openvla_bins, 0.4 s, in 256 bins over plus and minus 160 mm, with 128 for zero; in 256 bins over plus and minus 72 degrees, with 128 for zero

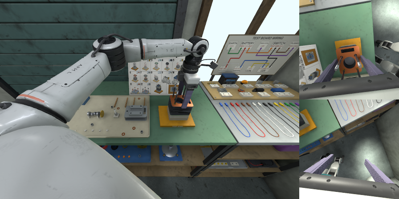R 438 137 157, 0 74 67, 83 37 -42, 128. L 173 -1 537, 1 74 67, 0 67 -74, 92. Base. Head 34 42. Camera 506, 0 -74 -67

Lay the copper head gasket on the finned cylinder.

128 128 128 128 128 128 255 128 128 128 128 128 128 206 128 128 128 128 128
